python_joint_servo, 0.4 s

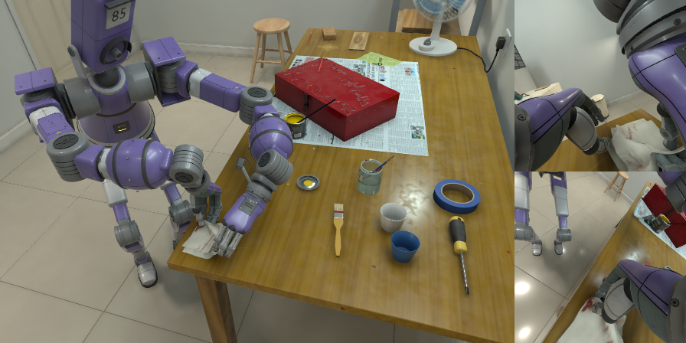R joints 129 -3 -88 53 106 -86 -79, 568 97 21, 25 -21 -95, -66 67 -32, 0, tips 15 34 123, 21 49 125, 4 47 125, -12 44 120. L joints 117 39 -78 63 130 -50 -39, 682 105 41, -6 -47 -88, -64 69 -33, 31, tips 15 -24 124, 21 -70 125, 4 -70 125, -12 -70 122. Torso joints 213. Camera 1293 -64 767, -71 32 -63, 45 89 -6
right.servo_j([2.253, -0.057, -1.539, 0.930, 1.857, -1.508, -1.382])
right.gripper.move(0.000)
right.move_thumb(0.015, 0.034, 0.123)
right.move_index(0.021, 0.049, 0.125)
right.move_middle(0.004, 0.047, 0.125)
right.move_ring(-0.012, 0.044, 0.120)
left.servo_j([2.041, 0.679, -1.369, 1.107, 2.261, -0.881, -0.677])
left.gripper.move(0.031)
left.move_thumb(0.015, -0.024, 0.124)
left.move_index(0.021, -0.070, 0.125)
left.move_middle(0.004, -0.070, 0.125)
left.move_ring(-0.012, -0.070, 0.122)
torso.move(0.213)

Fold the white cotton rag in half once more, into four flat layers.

right.servo_j([2.253, -0.058, -1.539, 0.927, 1.857, -1.509, -1.383])
right.move_thumb(0.020, 0.066, 0.107)
right.move_index(0.019, 0.032, 0.115)
right.move_middle(0.005, 0.036, 0.118)
right.move_ring(-0.012, 0.043, 0.119)
left.servo_j([2.016, 0.644, -1.378, 1.074, 2.243, -0.885, -0.665])
left.move_middle(0.004, -0.071, 0.125)
